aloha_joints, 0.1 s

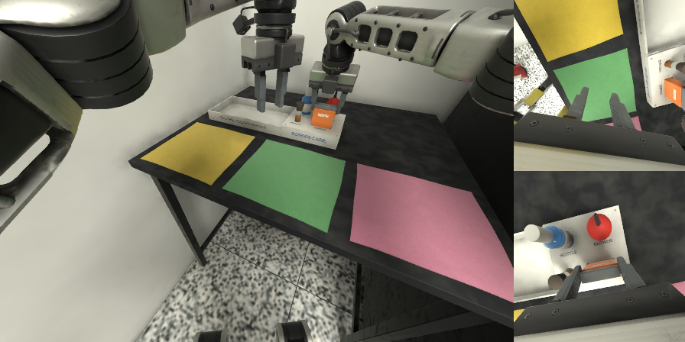R joints 109 26 -107 53 -86 83 -124, 637 -265 902, 26 -16 -95, -51 -86 0, 63. L joints 115 -18 -105 26 121 -101 72, 516 -72 967, 0 0 -100, 47 -88 0, 40. Torso joints 241. Base. Head -5 42. Camera 123 -7 1121, 74 -7 -67, -9 -100 0
[2.009, -0.315, -1.836, 0.461, 2.112, -1.768, 1.261, 0.36, 1.896, 0.451, -1.873, 0.922, -1.509, 1.452, -2.158, 0.57, 0.241, 0.000, 0.000, 0.000, -0.088, 0.735]

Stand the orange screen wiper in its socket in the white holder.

[2.009, -0.315, -1.836, 0.462, 2.112, -1.768, 1.262, 0.36, 1.889, 0.455, -1.875, 0.930, -1.513, 1.443, -2.153, 0.42, 0.241, 0.000, 0.000, 0.000, -0.089, 0.734]
